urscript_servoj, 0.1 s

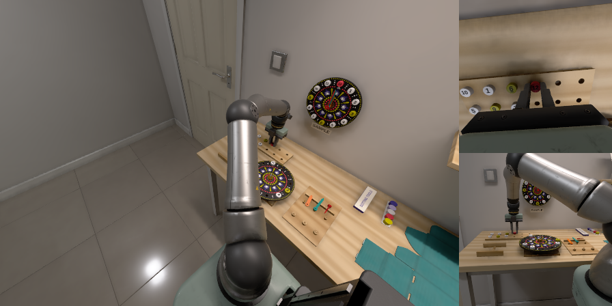R joints 36 59 -44 73 41 64 6, 363 -551 30, 0 0 -100, -100 -2 0, 20. Torso joints 460. Base. Camera -6 97 673, 53 -46 -72, -66 -76 0
servoj([0.6269, 1.0246, -0.7655, 1.2705, 0.7150, 1.1221, 0.0997])
rq_move(209)
set_torso([0.460])
set_base([0.000, 0.000, 0.0000])

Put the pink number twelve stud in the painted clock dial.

servoj([0.6183, 0.9900, -0.7763, 1.2877, 0.6987, 1.1393, 0.0991])
rq_move(254)
